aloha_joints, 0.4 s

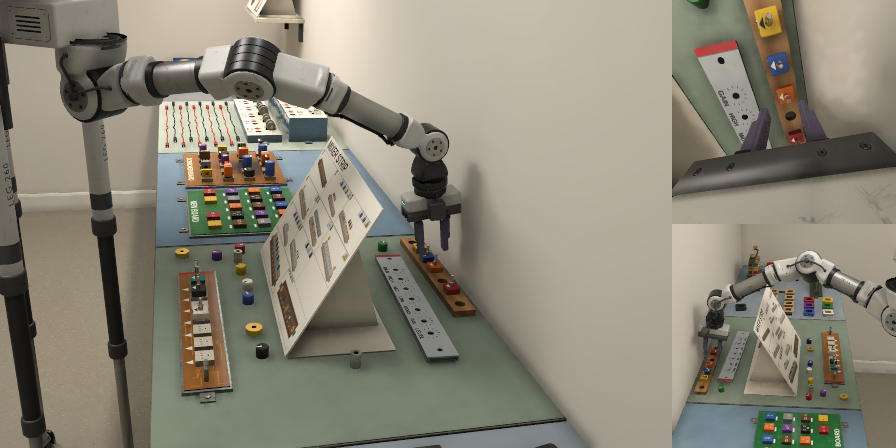R joints 9 107 -135 60 -49 55 -85, 909 147 74, 12 7 -99, 86 49 15, 40. Torso joints 671. Base. Camera 1088 -1189 670, -26 89 -39, 95 30 4
[0.165, 1.870, -2.356, 1.055, -0.863, 0.968, -1.491, 0.36, 0.671, 0.000, 0.000, 0.000]

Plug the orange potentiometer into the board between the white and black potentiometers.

[0.171, 1.729, -2.226, 0.974, -1.050, 1.005, -1.446, 0.36, 0.671, 0.000, 0.000, 0.000]
